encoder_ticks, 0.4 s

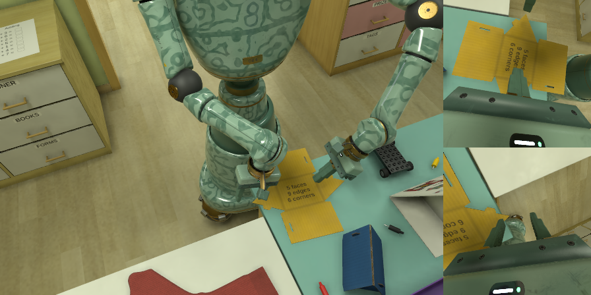R joints 33 -3 -37 66 141 120 -7, 461 -96 790, 2 -24 -97, 1 -97 24, 53. L joints 76 28 -127 72 -37 29 -102, 458 109 796, 0 -61 -79, -100 0 0, 0. Torso joints 400. Base. Camera 940 -218 1676, -60 7 -80, 21 97 -7
2420,2011,1624,2793,3657,3412,1967,53,2914,2370,606,2870,1633,2373,884,0,400,0,0,2048

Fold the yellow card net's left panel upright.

2303,1979,1780,2884,3741,3215,1962,76,2871,2340,626,2806,1635,2393,858,0,400,0,0,2048
